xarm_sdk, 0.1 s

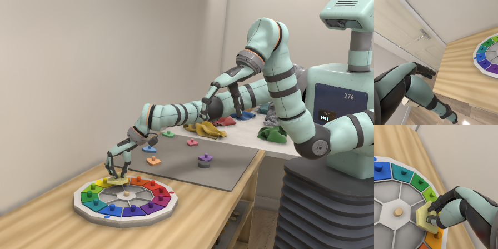R 691 -281 67, -2 1 -100, 93 -36 -2, 6, tips 12 29 104, 20 47 106, 6 49 105. L 576 53 326, 0 0 -100, -100 0 0, 81, tips 13 10 103, 18 -89 104, 3 -89 105. Base. Camera 1074 733 504, -50 -83 -24, -87 50 8
right.set_servo_cartesian([691.2, -280.9, 66.6, -178.7, -0.2, 68.8])
right.set_gripper_position(63)
right.move_thumb(12.3, 29.5, 104.4)
right.move_index(19.9, 46.8, 105.5)
right.move_middle(5.9, 49.2, 105.0)
left.set_servo_cartesian([576.0, 53.1, 326.1, 179.9, 0.1, -90.0])
left.set_gripper_position(850)
left.move_thumb(12.7, 10.3, 103.3)
left.move_index(17.8, -89.0, 104.3)
left.move_middle(3.4, -89.5, 105.3)
base.move(0.0, 0.0, 0.0)

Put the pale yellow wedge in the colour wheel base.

right.set_servo_cartesian([701.8, -277.4, 54.8, -179.6, 0.1, 65.4])
right.set_gripper_position(0)
right.move_thumb(14.1, 43.3, 99.8)
right.move_index(18.2, 39.5, 102.9)
right.move_middle(5.4, 42.7, 102.3)
left.set_servo_cartesian([575.3, 52.6, 326.4, 179.9, 0.1, -90.0])
base.move(0.0, 0.1, 0.0)
